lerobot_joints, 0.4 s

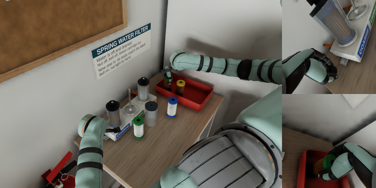R joints 57 31 -47 82 55 -103 104, 601 -148 82, 0 0 -100, 93 -38 0, 39, tips 13 11 105, 18 62 105, 3 63 106. L joints 17 48 -15 106 60 -78 43, 489 317 40, 0 0 -100, -99 14 0, 20, tips 12 -23 104, 18 -54 104, 3 -57 105. Torso joints 281. Base. Camera -13 420 670, 65 -42 -64, -55 -84 -1
{"right_j1.pos": 57.2, "right_j2.pos": 30.7, "right_j3.pos": -47.4, "right_j4.pos": 81.9, "right_j5.pos": 54.8, "right_j6.pos": -103.1, "right_j7.pos": 103.6, "right_grip.pos": 48, "right_thumb_x.pos": 12.5, "right_thumb_y.pos": 11.1, "right_thumb_z.pos": 104.6, "right_index_x.pos": 18.0, "right_index_y.pos": 62.1, "right_index_z.pos": 105.4, "right_middle_x.pos": 2.7, "right_middle_y.pos": 62.9, "right_middle_z.pos": 105.6, "left_j1.pos": 17.4, "left_j2.pos": 48.4, "left_j3.pos": -15.3, "left_j4.pos": 106.2, "left_j5.pos": 59.9, "left_j6.pos": -77.6, "left_j7.pos": 43.3, "left_grip.pos": 25, "left_thumb_x.pos": 11.9, "left_thumb_y.pos": -22.8, "left_thumb_z.pos": 104.0, "left_index_x.pos": 18.2, "left_index_y.pos": -54.4, "left_index_z.pos": 104.4, "left_middle_x.pos": 3.1, "left_middle_y.pos": -56.7, "left_middle_z.pos": 105.0, "t1.pos": 281.1, "forward.pos": 0.0, "left.pos": 0.0, "turn_left.pos": 0.0}

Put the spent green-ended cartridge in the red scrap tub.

{"right_j1.pos": 57.6, "right_j2.pos": 30.5, "right_j3.pos": -46.6, "right_j4.pos": 82.5, "right_j5.pos": 55.9, "right_j6.pos": -105.7, "right_j7.pos": 105.1, "right_grip.pos": 59, "right_thumb_x.pos": 12.5, "right_thumb_y.pos": 5.7, "right_thumb_z.pos": 104.6, "right_index_x.pos": 18.1, "right_index_y.pos": 69.2, "right_index_z.pos": 105.4, "right_middle_x.pos": 2.7, "right_middle_y.pos": 70.0, "right_middle_z.pos": 105.4, "left_j1.pos": 17.4, "left_j2.pos": 48.5, "left_j3.pos": -15.3, "left_j4.pos": 106.3, "left_j5.pos": 59.9, "left_j6.pos": -77.6, "left_j7.pos": 43.4, "left_grip.pos": 6, "left_thumb_x.pos": 14.8, "left_thumb_y.pos": -45.8, "left_thumb_z.pos": 95.9, "left_index_x.pos": 17.3, "left_index_y.pos": -41.5, "left_index_z.pos": 99.5, "left_middle_x.pos": 3.8, "left_middle_y.pos": -47.7, "left_middle_z.pos": 101.9, "t1.pos": 281.1, "forward.pos": -0.1, "left.pos": 0.0, "turn_left.pos": 0.0}
